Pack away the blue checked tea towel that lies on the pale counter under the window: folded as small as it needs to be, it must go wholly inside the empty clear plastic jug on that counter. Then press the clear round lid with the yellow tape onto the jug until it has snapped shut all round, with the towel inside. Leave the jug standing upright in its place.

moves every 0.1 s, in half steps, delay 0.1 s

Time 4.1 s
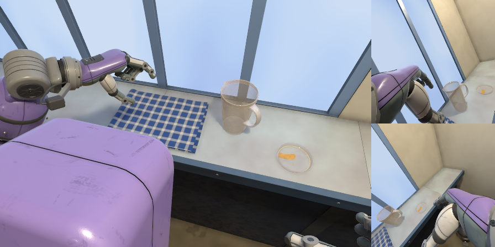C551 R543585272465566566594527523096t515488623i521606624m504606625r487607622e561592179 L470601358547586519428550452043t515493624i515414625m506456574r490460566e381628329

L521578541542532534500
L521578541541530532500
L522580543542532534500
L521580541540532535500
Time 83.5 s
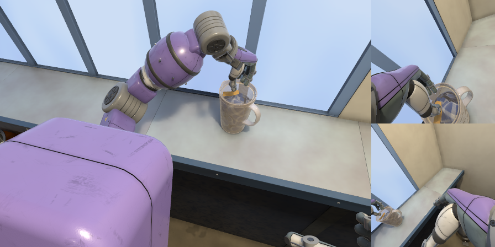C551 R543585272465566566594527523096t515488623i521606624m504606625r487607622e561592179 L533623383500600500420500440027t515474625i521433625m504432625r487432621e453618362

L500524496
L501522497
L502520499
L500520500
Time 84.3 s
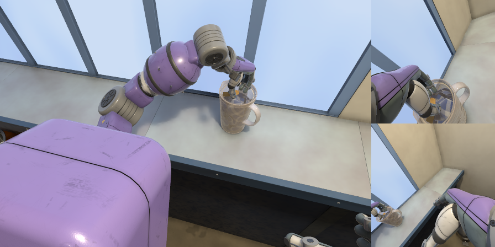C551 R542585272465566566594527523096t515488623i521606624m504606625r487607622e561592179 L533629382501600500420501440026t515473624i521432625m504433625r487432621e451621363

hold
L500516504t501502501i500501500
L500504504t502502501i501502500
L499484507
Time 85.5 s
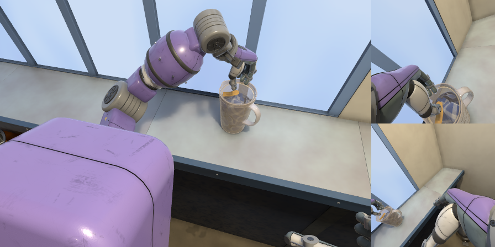C551 R542585272465566566594527523096t515488623i521606624m504606625r487607622e561592179 L533621383500600500420500440026t515474624i521433625m504433625r487432621e454617362

L495480496505502493500t500508500i500491500m500491500r500492500
L488462491511502487500t500514500i500486500m500486500r500488500
L480448481516504480500t500517500i500483500m500484500r500483500
L466446468520504475500t500515500i500486500m500486500r500486500
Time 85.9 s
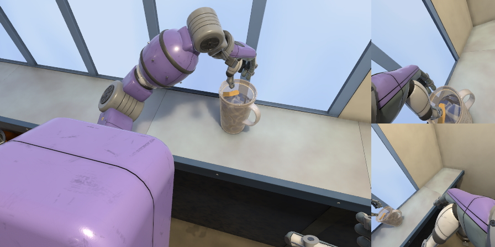C551 R543585272465566566594527523096t515488623i521606624m504606625r487607622e561592179 L532616382507600506419509442046t515484625i521422625m504422625r487423621e451617363

L453452457523506471500r500490500
L443458447523506471500
L438462443523506471500
L436462439523506471500
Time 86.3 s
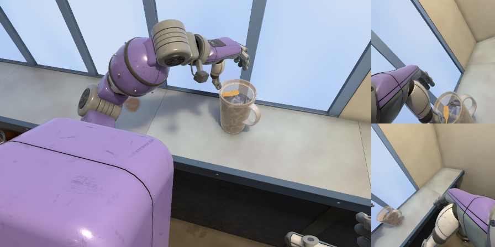C551 R542585272465566566594527523096t515488623i521606624m504606625r487607622e561592179 L523605373527594522422535448070t515496625i521411625m504411625r487410622e437617362

L437464441523506471500
L443468447521506472500
L452474456517506477500
L466482468512504484500
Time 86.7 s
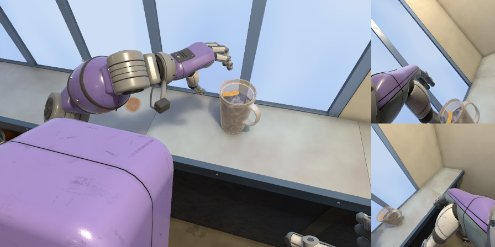C551 R542585272465566566594527523096t515488623i521606624m504606625r487607622e561592179 L511598362546581536429558459070t515496625i521411625m504411625r487410622e416617357

L479488479507502492500
L491494491503502496500
hold
hold
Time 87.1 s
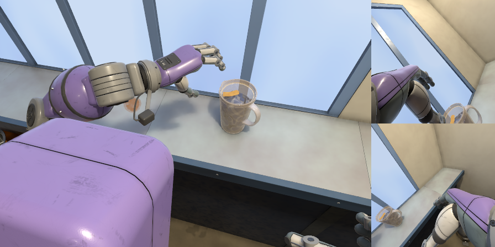C551 R543585272465566566594527523096t515488623i521606624m504606625r487607622e561592179 L507595358552576539433564464070t515496625i521411625m504411625r487410622e407616352

hold
hold
hold
hold
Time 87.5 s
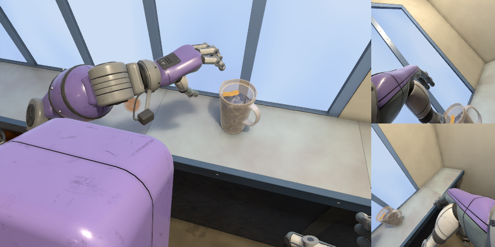C551 R542585272465566566594527523096t515488623i521606624m504606625r487607622e561592179 L507595359552577538432564463070t515496625i521411625m504411625r487410622e407616352

hold
hold
hold
hold
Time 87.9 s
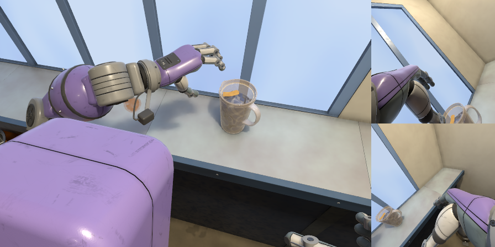C551 R542585272465566566594527523096t515488623i521606624m504606625r487607622e561592179 L507595359552577538432564463070t515496625i521411625m504411625r487410622e407616352

done
